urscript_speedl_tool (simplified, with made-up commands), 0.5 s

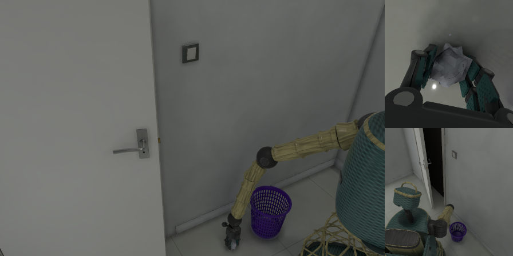R 259 1801 1330, 0 100 0, 85 0 52, 50. Camera 1829, 0 57 82, 100 0 0

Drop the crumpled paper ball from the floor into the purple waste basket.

speedl(in_tool([-0.002, -0.001, -0.203, 0.00, 0.00, 0.00]), a=5)
rq_move(152)
